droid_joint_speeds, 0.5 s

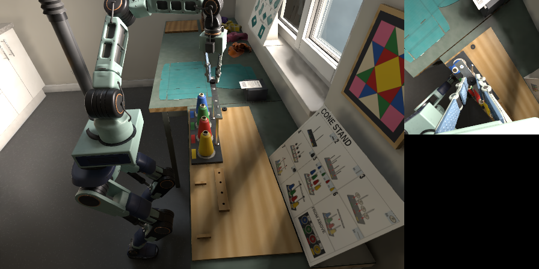R joints -84 49 -97 98 49 90 95, 437 188 250, 0 0 -100, 93 -37 0, 24. Torso joints 277. Base. Camera 352 -696 727, 2 74 -67, 100 -6 -3

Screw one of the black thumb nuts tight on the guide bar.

[0.03, 0.17, -0.13, 0.01, 0.15, 0.13, 0.74, 0.89, 0.002, 0.000, 0.000, 0.000]
